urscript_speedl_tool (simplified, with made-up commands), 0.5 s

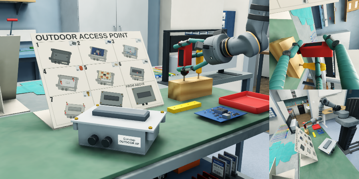R 189 137 1108, -60 25 76, -53 -84 -13, 86. Camera 314, 0 24 97, 100 -1 0

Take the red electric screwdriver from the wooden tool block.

speedl(in_tool([0.000, 0.000, 0.001, 0.00, 0.00, 0.00]), a=5)
rq_move(166)
